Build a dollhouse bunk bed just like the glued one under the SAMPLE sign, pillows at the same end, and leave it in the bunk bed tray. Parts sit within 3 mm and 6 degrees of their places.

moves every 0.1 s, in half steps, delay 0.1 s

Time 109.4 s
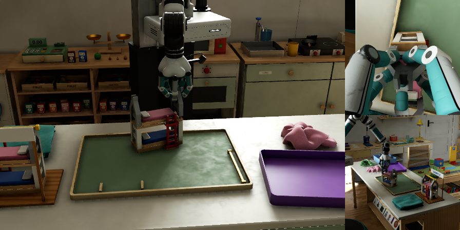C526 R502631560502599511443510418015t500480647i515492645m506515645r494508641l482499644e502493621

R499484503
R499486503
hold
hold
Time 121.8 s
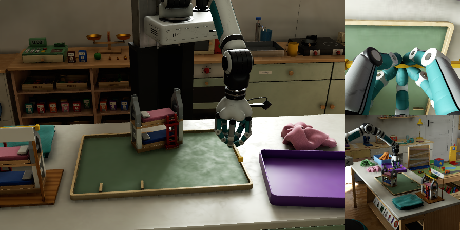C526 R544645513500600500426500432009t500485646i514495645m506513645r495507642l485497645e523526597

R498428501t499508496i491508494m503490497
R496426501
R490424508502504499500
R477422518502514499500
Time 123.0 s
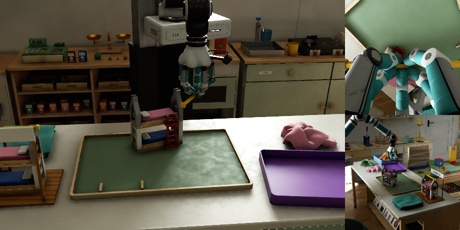C526 R511616536500600500400500499009t500485646i514495645m506512645r495506642l485497645e505494621

R398498574500566500500
R408500566500560500500t499508496i492509494l509493497
R423502556503550501500t499508496
R452514536503530501500t499508496
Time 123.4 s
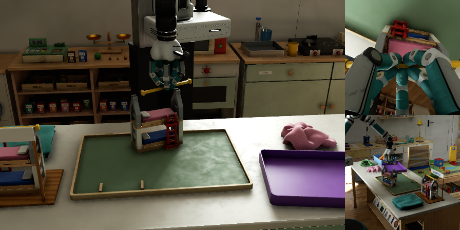C526 R491616550501600499410501544009t500485646i515495645m506512645r495506642l485497645e498488629

R479522517501512502500t499508495
R495518504t499508495
Rt499508495
R501498502500500500500t499508496
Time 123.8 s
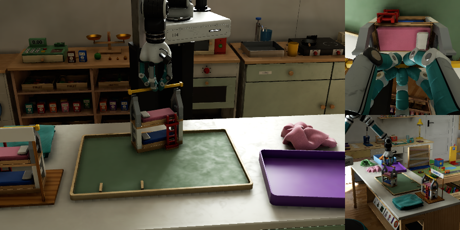C526 R486620553500600500415500552009t500485645i515495645m506513645r495506642l485497645e497489628

Rt499508496
Rt499508496l509493496
R501504502t499508496
R498508501498500501500t499508496
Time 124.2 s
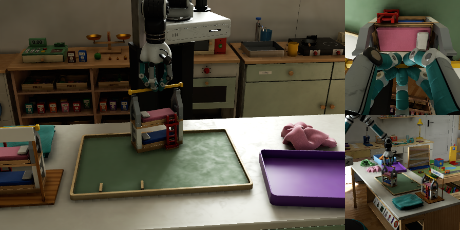C526 R486620553500600500415500552009t500485646i515495645m506513645r495506642l485497645e497489628

R498510501t499508495
R499510503t499508495
R499510503t499508496m503489496
R499510503t499508496
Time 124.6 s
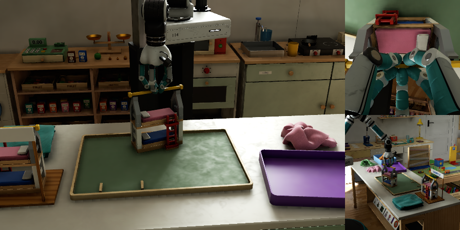C526 R486622553500600499415500552009t500485645i515495645m506513645r495506642l485497645e496489627

R501510502t499508496i493509494
R501508502t499508495
Rt499508496
R499500503t499508496i492509494
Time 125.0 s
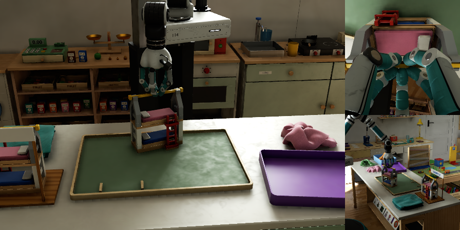C526 R486624553500600499415500552009t500485645i515495645m506512645r495506642l485497645e496490626

Rt499508496
Rt499508496
Rt499506497i494505496m500494497l505497498
Rt500502499i498502499m501498499r501500500l502499499
R499498503t500499500i501500500m501500500r500501500l500499500
Rm501500500r499501500l500499500
Rt500499500i501500500m501500500r499501500l499499500
Rt500499500i501500500m501501500r499501500
Rt500497500i504500500m503502500r498503501l497498500
Rt500492499i509498500m507507500r494508502l492495500
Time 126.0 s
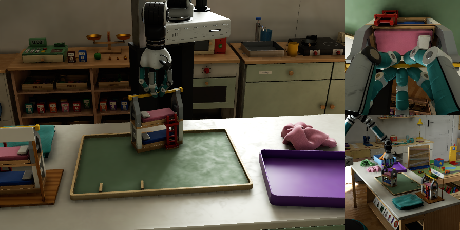C526 R486624553500600499415500552013t500482646i517494645m507515645r494508642l483497645e496490626

R501494502t500487500i513497501m512511501r491513504l486493501
R501478502t500487500i513496501m510511501r490515503l486494501
R501460508496500501500t500489501i512496501m509510501r490515503l488495501
R503442529482500503500t500490501i511496501m507509501r491513502l489496501
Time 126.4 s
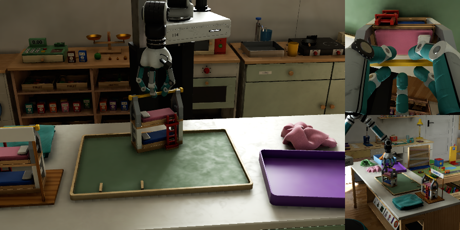C526 R486622553500600499415500552043t500468646i530491646m518525646r485521645l470491646e497488629

R506432555469500503500t500490501i511496501m507509501r491512501l489496501
R511430577469500503500t500489500i512496500m507509500r492511500l489496500
R513436589478500504500t500489500i512496500m507510500r492510500l489496500
R513452589486500503500t500489500i512496500m507510500r493510500l489496500
